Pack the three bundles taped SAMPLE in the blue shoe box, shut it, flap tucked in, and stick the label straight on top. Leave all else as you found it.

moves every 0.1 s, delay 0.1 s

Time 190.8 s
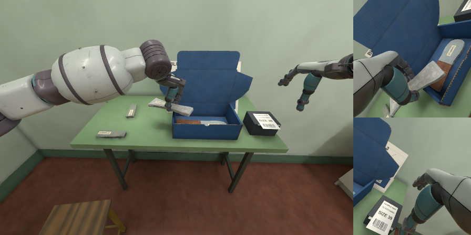C537 R621564375501597526503474597119t521486652i530630654m506630654e676545237 L506582383486599510455502411036t522471653i530416654m506415654e391546313 E502537

L555498503500481501500e564494529
L556500505500481501500t500486497i500508498m501506498e568494526
L555503507500482501500t500487497e570496522
L552504509501483500500t500488497i500507499e568498517
L541507506501488500500i500506499e552500510
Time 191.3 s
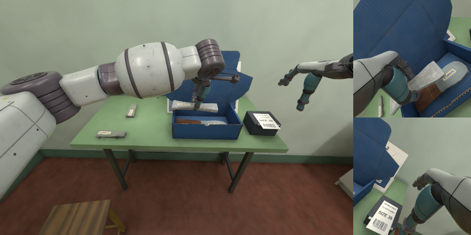C537 R621564375501597526503474597119t521486652i530630654m506630654e676545237 L533582385483599503488501401036t522472653i530416654m506415654e424543328 E502537

L528509503501493500500
L513507501
Lt500485497i500508498
hold
hold
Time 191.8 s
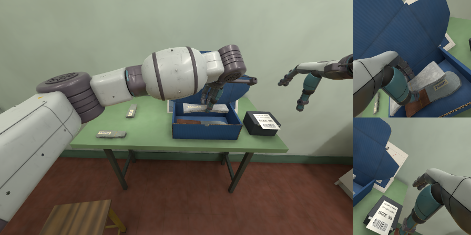C537 R621564375501597526503474597119t521486652i530630654m506630654e676545237 L544585387483599503497502400037t521472653i530416654m506415654e440544331 E502537

L500505500500503500500
L500511500500505501500
L499521500500505501500m500507498
L499527500
L499533500e497516499
